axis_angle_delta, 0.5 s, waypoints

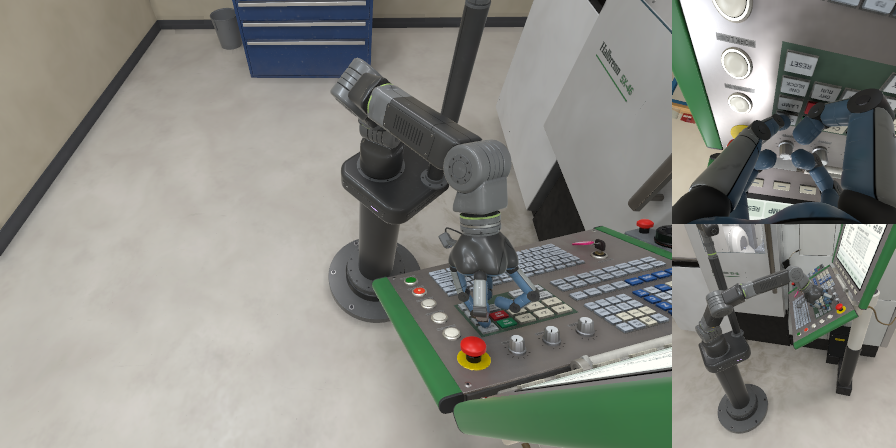R 384 581 1152, 35 56 -75, -52 78 34, 7, tips 0 0 147, 23 0 108, 0 23 109, -23 0 108. Camera 708 615 1744, -37 -47 -80, -75 66 -4

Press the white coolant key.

position: -0.2 -0.3 1.3; rotation: 0.86 -0.51 -0.06 1.4; thumb: 0.0 0.0 0.0; index: 0.0 0.0 0.0; middle: 0.0 0.0 0.0; ring: 0.0 0.0 0.0
